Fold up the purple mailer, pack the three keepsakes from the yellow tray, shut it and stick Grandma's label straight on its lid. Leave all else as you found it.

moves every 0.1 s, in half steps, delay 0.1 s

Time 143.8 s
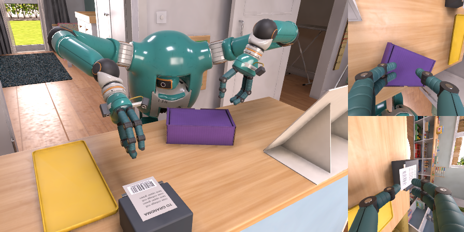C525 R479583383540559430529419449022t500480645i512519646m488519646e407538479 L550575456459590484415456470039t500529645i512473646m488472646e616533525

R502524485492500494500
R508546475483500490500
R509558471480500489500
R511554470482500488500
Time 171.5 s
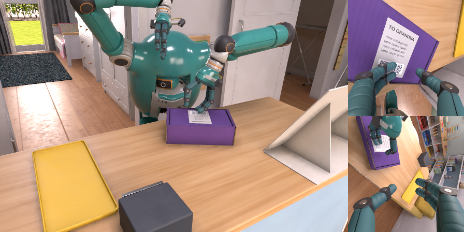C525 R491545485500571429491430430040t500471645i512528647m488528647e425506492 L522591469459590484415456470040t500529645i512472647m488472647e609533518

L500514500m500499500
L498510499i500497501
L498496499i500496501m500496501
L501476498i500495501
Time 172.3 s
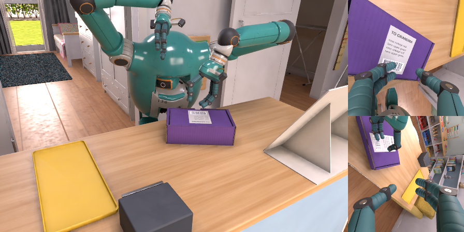C525 R491545485500571429491430430040t500471645i512528647m488528647e425506492 L526582469459590484415456470041t500529645i512471647m488471647e611530521

L596462486
L594466487e530502542
L580470490
L564474493
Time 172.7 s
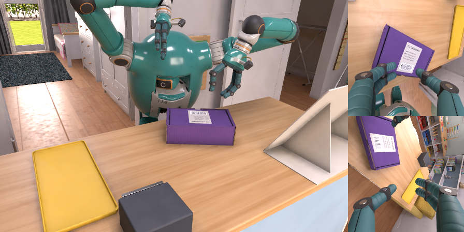C525 R491545485500571429491430430040t500471645i512528647m488528647e425506492 L545573466459590484415456470040t500529645i512472647m488472647e619531530

L536486494
L512496497
hold
hold
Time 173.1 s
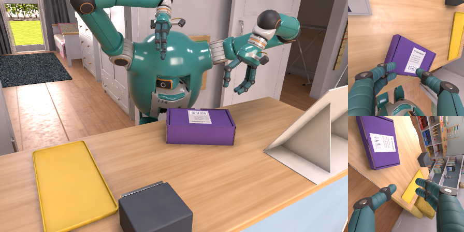C525 R491545485500571429491430430040t500471645i512528647m488528647e425506492 L554569465459590485415456470040t500529645i512472647m488472647e621531534

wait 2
R501500502
hold
L500500500500498500500
hold
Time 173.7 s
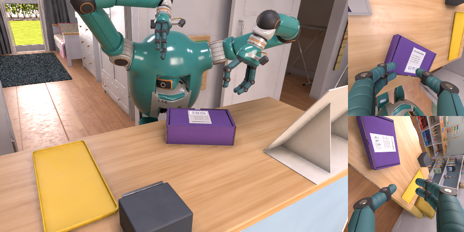C525 R491545485500571429491430430040t500471645i512528647m488528647e425506492 L554569465459590485415456470040t500529645i512472647m488472647e621531534

hold
hold
hold
hold
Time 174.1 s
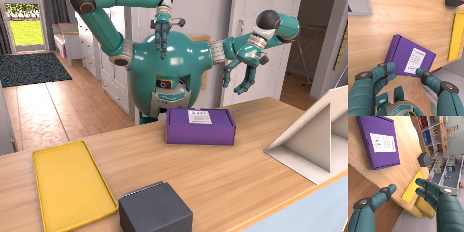C525 R491545485500571429491430430040t500471645i512528647m488528647e425506492 L554569465459590484416456469040t500529645i512472647m488472647e621531534

hold
hold
hold
hold
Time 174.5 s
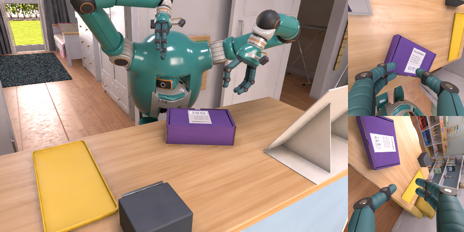C525 R491545485500571429491430430040t500471645i512528647m488528647e425506492 L554569465459590484416456469040t500529645i512472647m488472647e621531534

done
